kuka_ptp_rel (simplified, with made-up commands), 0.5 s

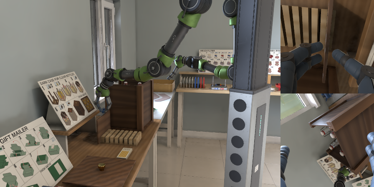R joints 13 -12 114 81 -25 123, 589 -207 1171, 76 39 -51, -60 13 -79, 126, tips 0 -75 145, 12 74 146, -12 74 146. L joints 7 26 59 -20 -49 -149, 677 318 959, 0 0 -100, 87 50 0, 16, tips 0 17 146, 12 -16 147, -12 -16 147. Torso joints 829. Base. Camera -610 1333 1414, 67 -71 -21, -73 -69 -1

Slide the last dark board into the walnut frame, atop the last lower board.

L: PTP_REL {A1 0.19, A2 0.46, A3 -4.56, A4 -1.11, A5 3.89, A6 2.32}
L: GRIP(15.2)
